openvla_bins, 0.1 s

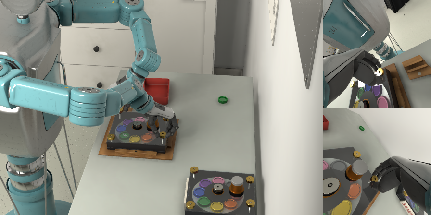R 3 87 1793, 0 83 56, 98 -12 17, 16, tips 16 32 123, 23 63 125, 6 62 124. L -149 4 1913, 1 83 56, 98 -11 14, 28, tips 15 -25 124, 24 -68 125, 6 -68 125. Base. Camera 1150, -1 -82 -57

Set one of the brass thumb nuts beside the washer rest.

128 128 128 128 105 112 3 128 128 128 128 128 128 128 128 128 128 128 128 128 151 145 75 128 128 128 128 128 128 128 128 128 128 128 128
